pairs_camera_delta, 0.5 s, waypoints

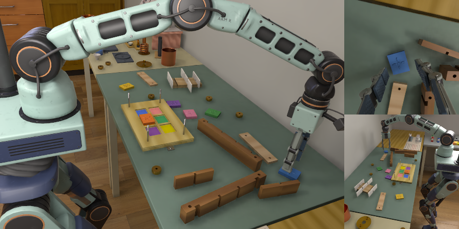R 348 129 810, -7 86 51, -65 34 -67, 61. Base. Camera 564, 6 -86 -51

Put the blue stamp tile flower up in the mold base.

position x=+9 y=+24 z=+22 rotation rx=+0.0 ry=+0.1 rz=-0.1 grip=+1 | base forward=+0 left=+0 turn_left=+0.0
